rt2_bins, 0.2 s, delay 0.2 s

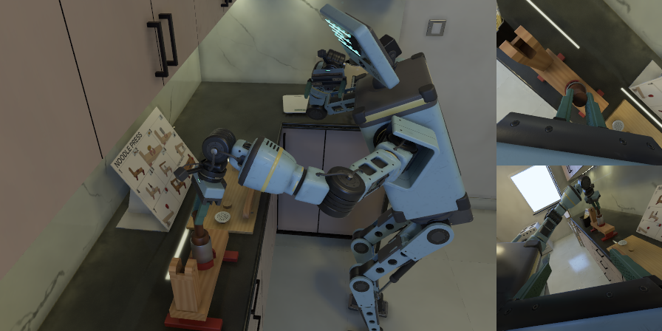R 304 -1 353, 9 96 -27, 98 -14 -16, 110. L 557 611 255, 29 21 -94, 58 -81 0, 22. Base. Camera 209 1350 931, 23 -81 -55, -97 -25 -3

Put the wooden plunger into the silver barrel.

0 128 128 128 128 128 128 0 128 128 111 128 128 128 255 128 128 128
